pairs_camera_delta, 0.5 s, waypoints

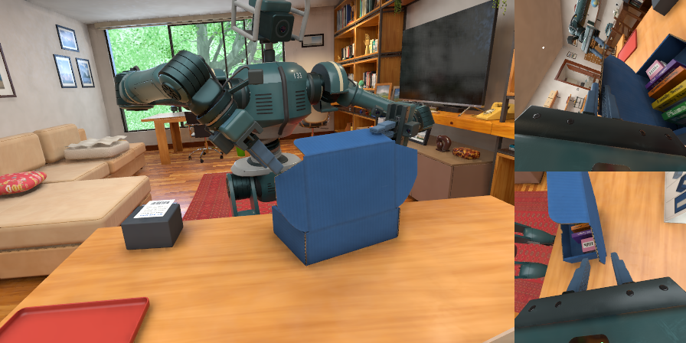R 23 -15 539, 65 63 42, 36 23 -90, 39. L 273 -87 670, -79 26 -56, 1 91 41, 9. Base. Camera 377, -7 -96 -29

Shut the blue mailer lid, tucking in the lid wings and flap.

R: position x=+0 y=+0 z=+0 | L: position x=+10 y=-13 z=-4 rotation rx=+19.6 ry=-3.5 rz=+6.2 grip=+21
